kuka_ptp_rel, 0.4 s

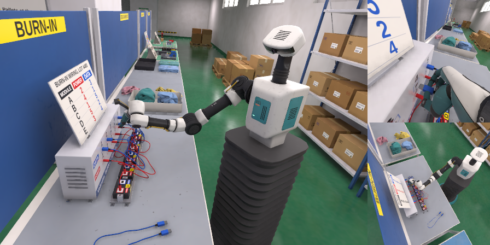R joints 41 20 65 -30 -92 110, 554 -541 1014, 40 -25 -88, -46 -89 4, 4, tips 20 32 107, 19 58 108, 7 45 62, -10 43 55, -22 42 50. Torso joints 402. Base. Camera 891 576 1619, -51 -74 -44, -84 53 8

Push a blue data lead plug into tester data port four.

PTP_REL {A1 1.34, A2 -0.05, A3 -2.41, A4 -0.31, A5 1.24, A6 -0.64}
GRIP(0.0)
